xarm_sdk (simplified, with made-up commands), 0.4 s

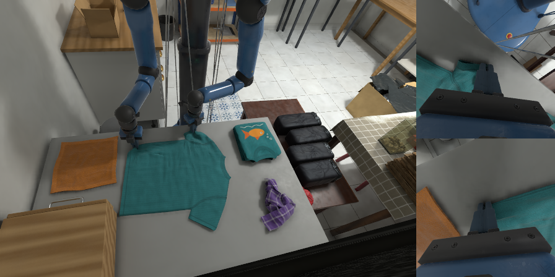R 369 -238 18, -1 0 -100, -11 99 0, 3. L 235 37 19, 0 0 -100, -66 75 0, 3. Base. Camera 933 63 900, -59 5 -81, -5 99 10
right.set_servo_cartesian([368.6, -238.1, 17.6, 179.7, -0.3, -173.7])
right.set_gripper_position(30)
left.set_servo_cartesian([235.3, 36.9, 18.7, -179.8, 0.1, -138.4])
left.set_gripper_position(29)
base.move(0.0, 0.0, 0.0)

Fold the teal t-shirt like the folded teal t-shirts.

right.set_servo_cartesian([366.9, -241.3, 14.1, 179.8, 0.0, -168.7])
right.set_gripper_position(219)
left.set_servo_cartesian([232.8, 36.7, 14.8, -179.8, 0.2, -138.5])
left.set_gripper_position(195)
base.move(-0.1, -0.1, 0.0)
